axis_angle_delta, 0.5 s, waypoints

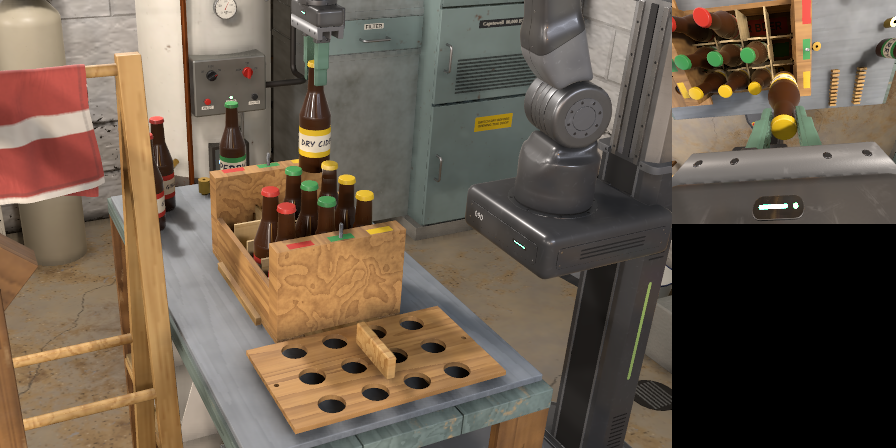R 490 -143 350, 0 0 -100, 0 -100 0, 29. Base. Camera 1050 1099 741, -39 -81 -44, -90 43 3

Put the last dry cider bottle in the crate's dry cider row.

position: 0.1 -0.1 -10.2; gripper: 1.9
base: 0.0 0.0 0.0
